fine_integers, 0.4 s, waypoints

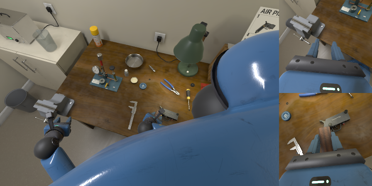R 237 -236 100, 27 -55 -79, -90 -44 0, 38. L 434 228 206, 69 -9 -71, -37 -89 -26, 42. Base. Head -29 63. Camera 85 -30 872, 40 -22 -89, -48 -88 0
23710,-23649,10016,22789,-14110,7841,3819,43446,22776,20616,-27378,6923,-11437,4181,0,0,0,-5051,10980

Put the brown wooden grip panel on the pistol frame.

23747,-23639,9990,22924,-13956,7965,3231,43465,22767,20609,-27378,6924,-11433,4181,360,-357,-300,-5040,10980
